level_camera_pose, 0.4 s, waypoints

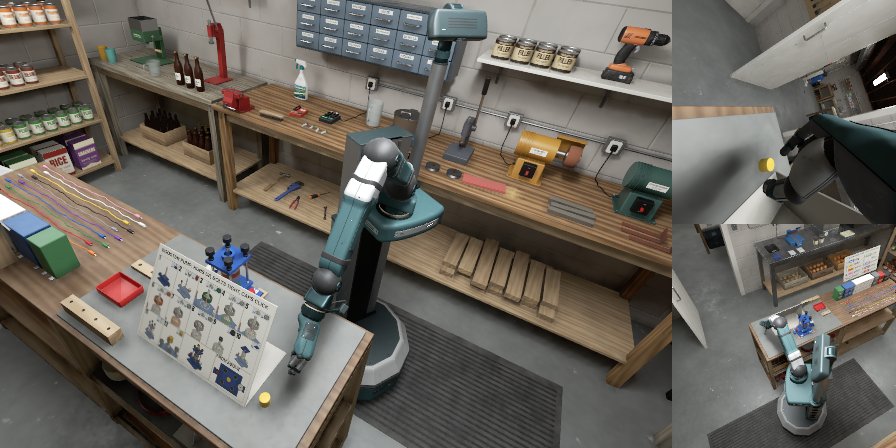R -33 884 531, -38 93 -1, -7 -4 -100, 25, tips 15 19 124, 15 75 125, 7 43 74. Base. Camera 1008, 6 61 79, 100 -9 0
R492721383462593499493496400025t500500500i500500500m500500500 B500500500

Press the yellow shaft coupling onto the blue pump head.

R479737370449586497507500400026
